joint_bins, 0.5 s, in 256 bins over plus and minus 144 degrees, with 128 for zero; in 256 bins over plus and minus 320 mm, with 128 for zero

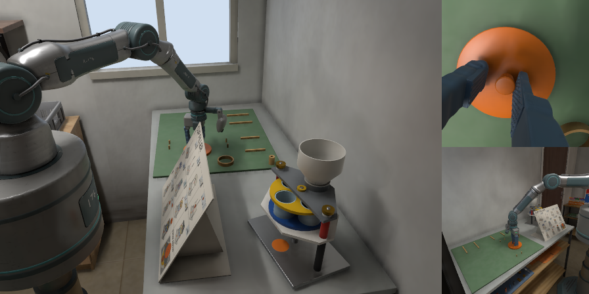R joints -48 79 58 0 43 155, 493 518 34, 0 0 -100, 96 -29 0, 34. Torso joints 371. Base. Camera 416 -740 733, 12 87 -49, 99 -14 -1

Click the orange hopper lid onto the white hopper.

128 128 128 128 128 128 0 128 128 128 128
